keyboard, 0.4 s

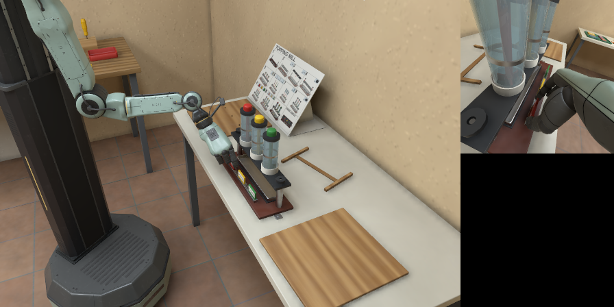R -12 839 1145, 31 93 20, 39 7 -92, 30, tips 20 21 149, 20 87 150, 8 54 76, -13 52 67. Base. Camera 898, -1 58 82, 100 2 0

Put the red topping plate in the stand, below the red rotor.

> d1 f6 w5 k4 l1 x15
